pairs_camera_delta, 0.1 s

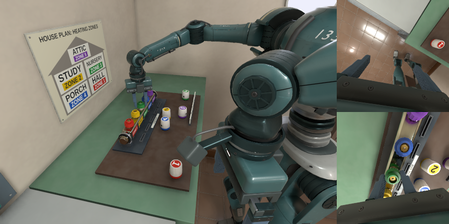R -130 -40 819, 0 84 55, 94 -18 28, 37. L 107 144 301, 0 84 54, -7 -54 84, 110. Base. Camera 520, 0 -84 -54

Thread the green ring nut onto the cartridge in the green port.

R: position x=+1 y=+1 z=+1 rotation rx=-0.1 ry=+23.4 rz=+15.5 grip=-37 | L: position x=-1 y=+0 z=+0 | base forward=+0 left=+0 turn_left=+0.0
